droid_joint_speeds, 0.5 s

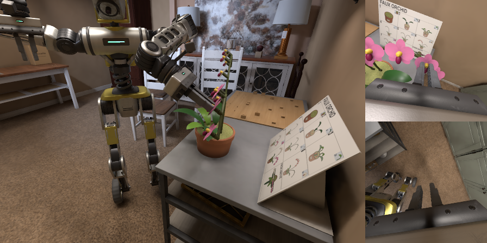R joints 149 73 -114 130 -64 100 26, 304 -279 1165, 14 0 -99, 49 -87 7, 19. L joints 102 12 -119 58 -119 88 105, 656 250 1067, 43 70 -58, 85 -53 -2, 10. Torso joints 450. Base. Camera 1055 63 1244, -85 24 -46, 27 96 0

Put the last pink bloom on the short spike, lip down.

[0.00, 0.00, 0.00, 0.00, 0.00, 0.00, 0.00, 0.82, 0.00, 0.00, 0.01, -0.01, 0.01, 0.00, -0.02, 0.81, 0.000, 0.000, 0.000, 0.000]
